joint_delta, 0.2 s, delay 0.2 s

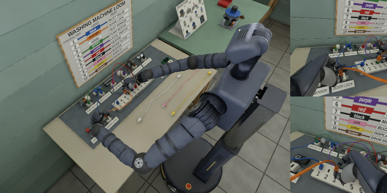R joints 54 2 -72 68 23 -53 81, 611 145 108, 1 45 -89, 100 -3 0, 5, tips 15 33 124, 16 60 125, 6 45 63, -11 42 56, -22 42 50. L joints 27 58 -36 74 104 -42 1, 576 374 110, 1 -64 -77, -100 -8 5, 5, tips 12 -32 125, 16 -60 126, 7 -45 62, -10 -44 56, -22 -42 51. Torso joints 784. Base. Camera 11 712 1194, 35 -46 -81, -77 -63 3

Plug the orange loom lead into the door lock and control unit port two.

R501463484413505570503495t502519494i503482493m500499500r500500500l501500501 L514449514416531478424495t504483494i502517493m500500500r500501500l501500499 B500500500
